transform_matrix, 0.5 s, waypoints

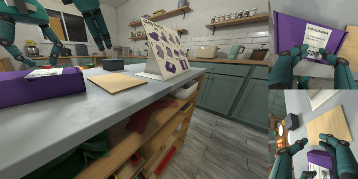R 531 28 284, 65 -16 -74, -75 -30 -59, 30, tips 0 -24 145, 12 23 146, -12 23 147. L 507 201 230, 2 3 -100, 58 -81 -1, 28, tips 0 24 146, 12 -21 147, -12 -21 147. Base. Camera 193 -16 251, 91 -16 -38, -17 -98 0
right matrix: 0.127 -0.748 0.652 0.531 -0.941 -0.299 -0.159 0.028 0.314 -0.593 -0.742 0.284; gripper: 0.030; thumb: 0.000 -0.024 0.145; index: 0.012 0.023 0.146; middle: -0.012 0.023 0.147
left matrix: 0.814 0.580 0.025 0.507 0.580 -0.815 0.026 0.201 0.035 -0.007 -0.999 0.230; gripper: 0.028; thumb: 0.000 0.024 0.146; index: 0.012 -0.021 0.147; middle: -0.012 -0.021 0.147
base: 0.000 0.000 0.000

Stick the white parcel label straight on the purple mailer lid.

right matrix: 0.126 -0.749 0.651 0.531 -0.941 -0.299 -0.161 0.028 0.315 -0.592 -0.742 0.283; middle: -0.012 0.022 0.147
left matrix: 0.809 0.587 0.016 0.487 0.587 -0.809 0.028 0.192 0.029 -0.013 -0.999 0.206; gripper: 0.027; thumb: 0.000 0.023 0.146; middle: -0.012 -0.021 0.146
